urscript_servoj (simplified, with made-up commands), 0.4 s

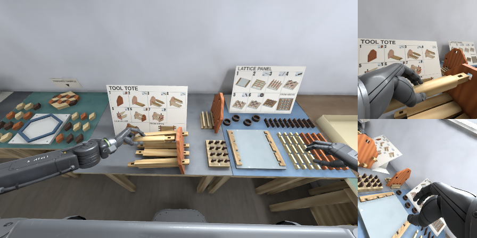R joints 37 118 -86 111 34 34 43, 332 -480 226, 38 18 -91, 82 38 42, 31, tips 13 17 104, 20 61 106, 5 61 105, -8 34 55, -18 32 50. L joints 31 78 -70 128 -10 -16 127, 417 172 173, 13 -72 -68, -99 -3 -15, 20, tips 13 -23 104, 21 -54 106, 6 -56 106, -8 -34 49, -18 -33 47. Torso joints 856. Base. Camera 128 1 671, 63 1 -78, 2 -100 0
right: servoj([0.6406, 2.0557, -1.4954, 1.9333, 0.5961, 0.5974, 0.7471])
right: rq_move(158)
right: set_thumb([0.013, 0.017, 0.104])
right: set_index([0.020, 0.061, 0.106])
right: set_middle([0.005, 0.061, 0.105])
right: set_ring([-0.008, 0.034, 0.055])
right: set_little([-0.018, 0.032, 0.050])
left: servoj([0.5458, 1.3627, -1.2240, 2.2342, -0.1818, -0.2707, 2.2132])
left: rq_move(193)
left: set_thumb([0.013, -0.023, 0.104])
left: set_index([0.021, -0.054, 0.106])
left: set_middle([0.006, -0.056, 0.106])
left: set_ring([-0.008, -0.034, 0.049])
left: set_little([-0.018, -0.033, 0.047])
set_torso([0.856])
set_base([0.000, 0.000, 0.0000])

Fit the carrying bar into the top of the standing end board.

right: set_middle([0.005, 0.060, 0.105])
left: servoj([0.5508, 1.3543, -1.2285, 2.2460, -0.1787, -0.2896, 2.2064])
left: rq_move(241)
left: set_thumb([0.015, -0.050, 0.093])
left: set_index([0.018, -0.042, 0.102])
left: set_middle([0.004, -0.041, 0.099])
left: set_little([-0.017, -0.033, 0.047])
set_base([0.000, 0.000, 0.0001])
